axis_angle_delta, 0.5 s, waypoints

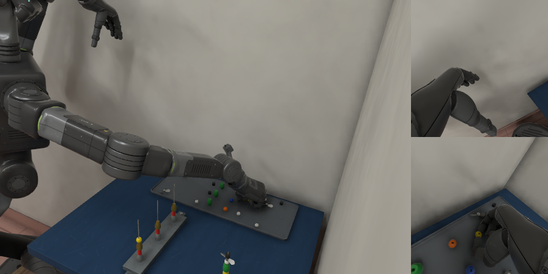R 610 -521 1, 15 27 -95, 87 -49 0, 3, tips 18 33 107, 19 58 109, 6 44 74, -10 40 66, -22 39 60. L 300 -96 468, 1 10 -99, -85 -52 -6, 96, tips 15 12 123, 21 -106 124, 4 -106 125, -13 -107 122, -28 -104 102. Base. Camera -30 -1173 693, 50 74 -45, 84 -54 6

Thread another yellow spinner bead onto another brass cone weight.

right position: -5.1 0.5 4.8; rotation: -0.05 0.99 -0.09 0.6; gripper: 0.0; thumb: 0.0 0.2 -0.2; index: 0.0 -0.3 -0.2; middle: 0.0 0.0 -0.5; ring: 0.0 0.0 -0.5; little: 0.1 0.0 -0.3
left position: 0.0 0.0 0.0; rotation: -0.72 0.68 -0.12 0.1
base: 0.0 0.0 0.0
